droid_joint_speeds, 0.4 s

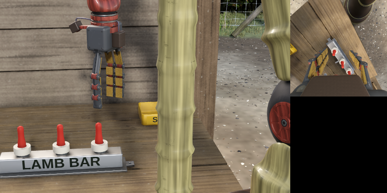R joints -34 18 27 82 0 53 145, 543 349 217, 0 0 -100, -94 35 0, 80. Torso joints 281. Camera -577 209 604, 94 4 -33, 4 -100 0

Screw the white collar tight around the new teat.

done
